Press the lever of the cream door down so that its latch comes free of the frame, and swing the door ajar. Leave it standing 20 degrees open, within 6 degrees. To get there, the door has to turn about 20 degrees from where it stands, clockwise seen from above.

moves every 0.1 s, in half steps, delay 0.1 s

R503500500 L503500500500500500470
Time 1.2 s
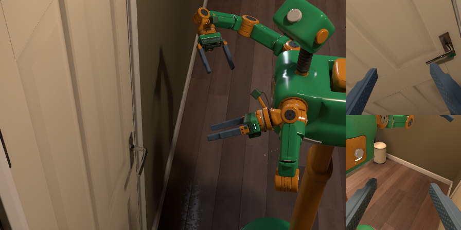C543 R539791619529536411406494467080e569788683 L525776525407536501518543588080e582799500

L500500500503500500500
L493502498506498500500
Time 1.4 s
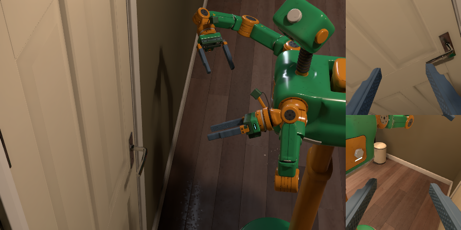C543 R539791619529536411406494467080e569788682 L525776525407536501518543588057e582799500

L482508494508494501500
L470516489514492501500
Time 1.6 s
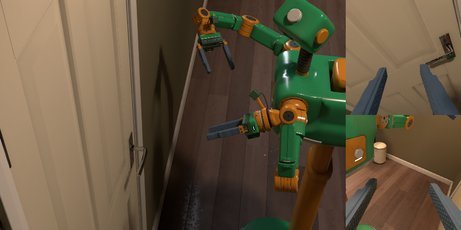C543 R539791619529536411406494467080e569788682 L523776524407536501517541590050e582800500

R503500503 L456524488523490502500
L441536487530486501500
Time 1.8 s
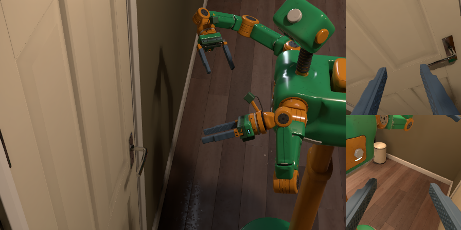C543 R539791619529536411406494467080e569788682 L519778523407536501514534593050e582802501

L437546491533484501500
L441554498534484500500
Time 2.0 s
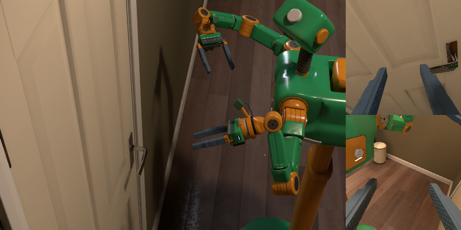C543 R539791619529536411406494467080e569788683 L511783522407536500509523597050e582805502

L450558509534486500500
L457560518534486500500
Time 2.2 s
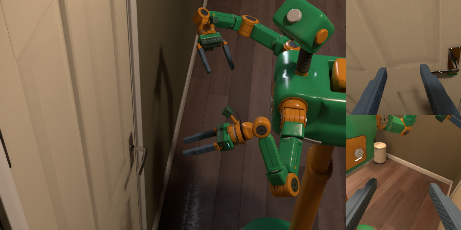C543 R539791619529536411406494467080e569788683 L504789522407537500503509600050e582809503

L468556525536486498500
L475552526536486496500e498508504
